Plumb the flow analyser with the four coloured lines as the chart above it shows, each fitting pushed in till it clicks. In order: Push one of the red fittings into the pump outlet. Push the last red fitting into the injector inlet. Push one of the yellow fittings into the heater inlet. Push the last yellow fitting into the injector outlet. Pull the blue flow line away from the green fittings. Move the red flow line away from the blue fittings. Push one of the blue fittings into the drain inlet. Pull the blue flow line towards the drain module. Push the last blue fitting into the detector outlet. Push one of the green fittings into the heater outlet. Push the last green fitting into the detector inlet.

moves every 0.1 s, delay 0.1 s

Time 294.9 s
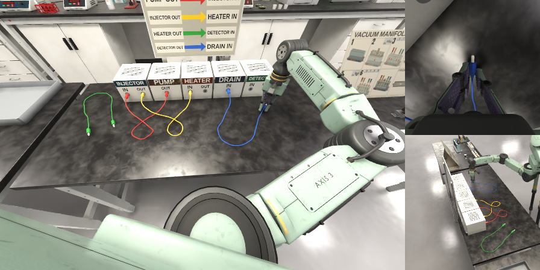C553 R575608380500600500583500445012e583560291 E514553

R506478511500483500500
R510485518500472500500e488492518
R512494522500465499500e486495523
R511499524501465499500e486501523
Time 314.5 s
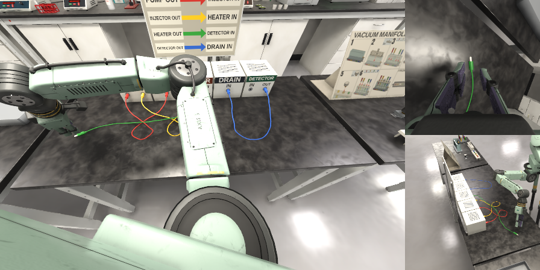C553 R376594335458586528457454578030e489549337 E514553

R495514511490499484500
R494519516486499478500
R493522516484498476500
R494525514485498477500
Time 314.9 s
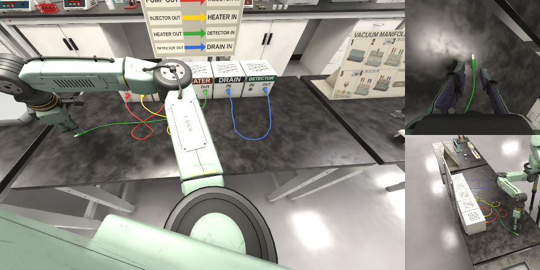C553 R374599340478596516448475582030e477552335 E514553

R496523509490499485500
R498518504496499494500e483507493
R500511502500500499500
R500506501501500500470
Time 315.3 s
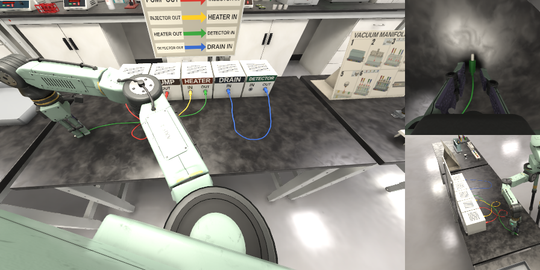C553 R372609343500600499443501582030e461557329 E514553

hold
R500501500
hold
hold
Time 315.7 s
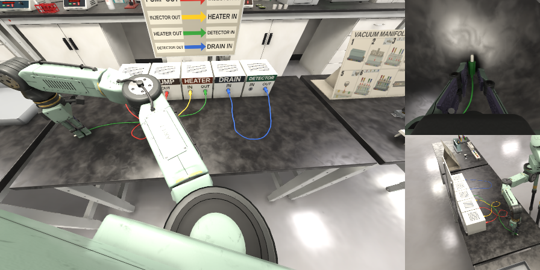C553 R372610344500600500443500582017e461557329 E514553

hold
hold
hold
hold
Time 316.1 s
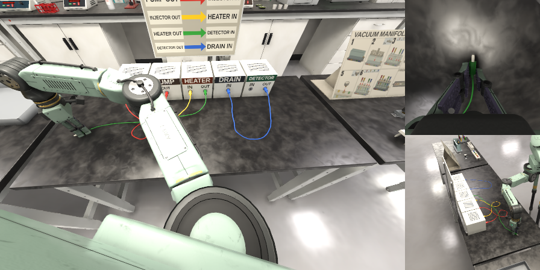C553 R372610344500600500443500582012e461557329 E514553

hold
R501495500500501501500
R501488501501502502500
R502476503503503503500
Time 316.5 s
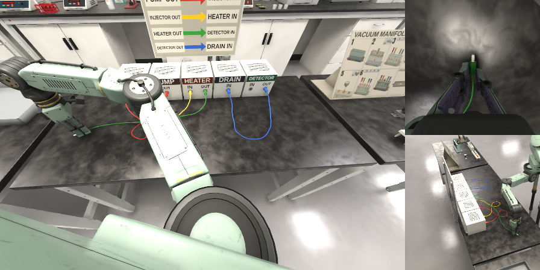C553 R372608344499600500444499583012e462557329 E514553

R505467504504505504500
R520465508506510505500e531476507
R537469514507514506500
R552478518508517506500
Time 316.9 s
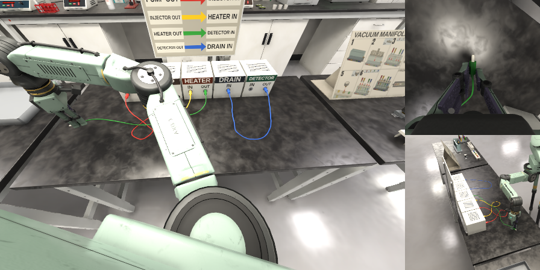C553 R378595346493599509454489588012e468550331 E514553

R559486519507518505500e565484511
R562491519507519505500e566491508
R562491519507519505500e563501506
R561491519507519506500
